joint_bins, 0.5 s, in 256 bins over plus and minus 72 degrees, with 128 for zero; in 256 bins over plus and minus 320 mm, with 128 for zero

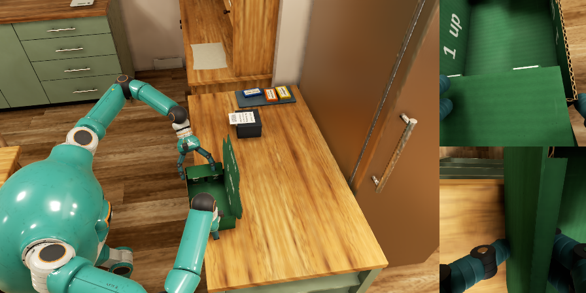R joints 103 57 -63 104 87 -81 -24, 531 -66 876, 13 24 -96, -8 97 23, 4, tips 0 -9 141, 12 12 146, -12 11 145. L joints 91 91 -59 119 114 -50 37, 496 161 923, 21 -62 -76, -96 3 -29, 110, tips 0 64 145, 12 -63 147, -12 -63 147. Torso joints 377. Base. Camera 490 -683 1898, 8 70 -71, 99 -14 -3

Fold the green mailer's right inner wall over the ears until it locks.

145 109 111 116 121 103 140 0 128 127 129 128 129 129 128 129 129 129 128 128 128 128 128 128 191 128 128 128 128 128 128 128 128 128 127 128 128 128
